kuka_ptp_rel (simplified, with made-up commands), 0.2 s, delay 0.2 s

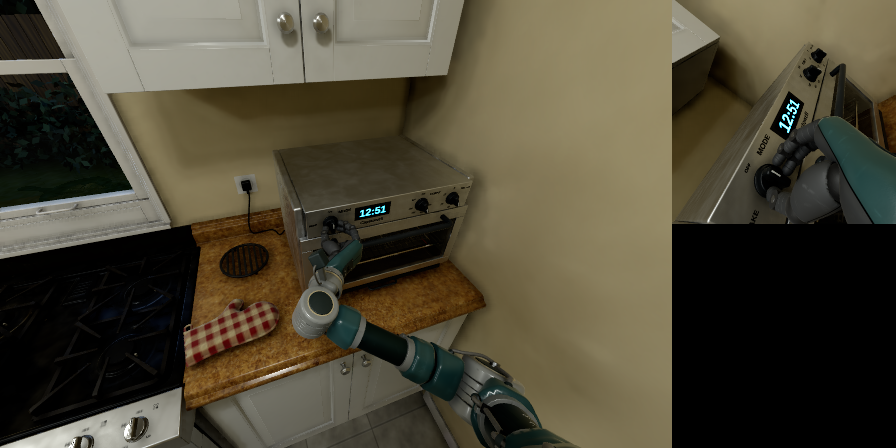R joints 32 27 -51 116 134 92 -21, 598 -136 1238, 100 10 0, 10 -100 -1, 20, tips 15 29 124, 24 65 125, 7 63 126, -10 40 66, -22 39 59. Torso joints 881. Base. Head -14 37. Camera 136 -25 1616, 77 -19 -61, -25 -97 0

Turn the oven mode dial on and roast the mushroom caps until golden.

PTP_REL {A1 -0.01, A2 0.04, A3 0.04, A4 -0.03, A5 0.05, A6 -0.05, A7 0.04}
GRIP(4.3)
SET_thumb({thumb_x -0.3, thumb_y 2.2, thumb_z 0.5})
